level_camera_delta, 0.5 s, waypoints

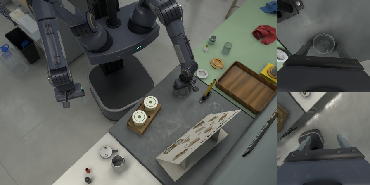R -294 1011 519, 0 100 0, -97 0 -26, 90. L 262 1226 711, 0 100 0, -92 0 -38, 90. Base. Camera 1911, 1 87 49, 100 -1 0

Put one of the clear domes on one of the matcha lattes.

R500500500 L500501500500499500485 B500500500
